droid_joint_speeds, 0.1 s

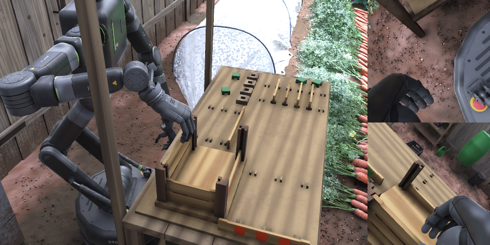R joints 96 104 -88 119 80 -60 21, 358 -477 1039, 2 1 -100, 100 -5 2, 15, tips 15 32 124, 21 62 125, 4 62 125, -13 63 122, -28 65 109. L joints 23 20 -97 34 65 -25 29, 170 250 411, -65 5 -76, -76 8 65, 42, tips 15 -18 125, 21 -75 125, 4 -75 125, -12 -76 122, -27 -78 109. Torso joints 325. Base. Camera 456 -1317 1672, -8 82 -57, 100 9 -1

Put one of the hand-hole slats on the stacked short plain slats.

[-0.02, -0.39, 0.14, -0.19, -0.16, -0.22, 0.36, 0.83, 0.000, 0.000, 0.000, 0.000, 0.000, 0.000, 0.000, 0.000, 0.000, 0.000, 0.000, 0.000, 0.000, 0.000, 0.000, 0.00, 0.00, 0.00, -0.01, 0.01, 0.00, -0.01, 0.57, 0.000, 0.000, 0.000, 0.000, 0.000, 0.000, 0.000, 0.000, 0.000, 0.000, 0.000, 0.000, 0.000, 0.000, 0.000, 0.000, 0.000, 0.000, 0.00]
